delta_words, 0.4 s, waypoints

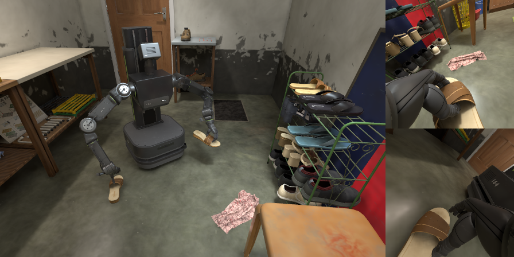R -550 1078 1067, 0 100 1, -21 -1 98, 79, tips 13 -7 104, 18 85 106, 3 86 105, -11 86 102, -23 85 87. L 134 884 1265, -27 94 -19, -79 -10 60, 30, tips 14 -19 104, 17 -65 105, 3 -58 104, -10 -59 102, -23 -69 91. Base. Camera 1166, 0 53 85, 100 -1 0

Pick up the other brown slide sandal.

R down 10 tipaway 0 close 1t500500500i500501500m500500500r500499500l500500500 L right 0 tipaway 0 close 15t499493499i500505500m500500500r500502499l500502500 B500500500
